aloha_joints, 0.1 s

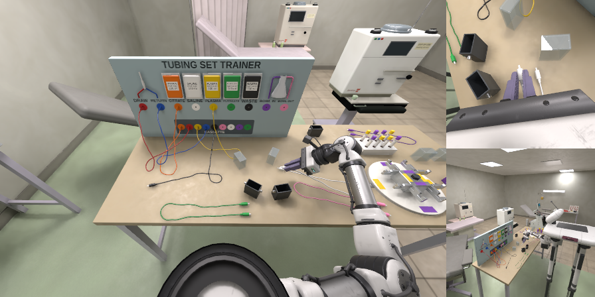R joints 87 68 -75 83 -74 91 -75, 690 -279 74, 22 63 -75, 95 -32 1, 10. Torso joints 684. Base. Head 0 45. Camera 251 0 628, 71 0 -71, 0 -100 0
[1.511, 1.183, -1.311, 1.455, -1.283, 1.595, -1.313, 0.09, 0.684, 0.000, 0.000, 0.000, 0.001, 0.786]

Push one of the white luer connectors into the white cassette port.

[1.496, 1.274, -1.240, 1.454, -1.206, 1.655, -1.247, 0.00, 0.684, 0.000, 0.000, 0.000, 0.003, 0.786]
